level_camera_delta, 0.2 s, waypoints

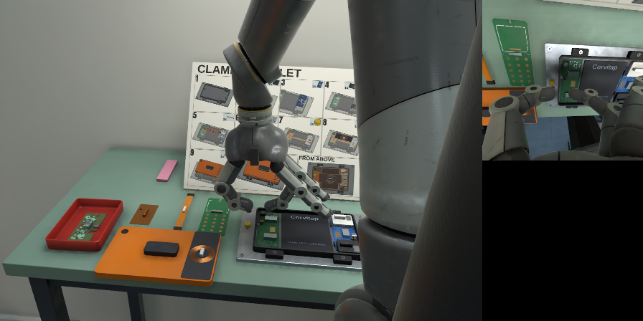R 44 421 618, 8 99 -7, 99 -8 -9, 20, tips 0 -23 158, 30 125 157, 0 20 160, -30 123 158. Base. Camera 476, 1 46 89, 100 -2 0

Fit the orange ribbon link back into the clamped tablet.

R453500519502500498501t500500500i500500500m500500500r500502498 B500500500
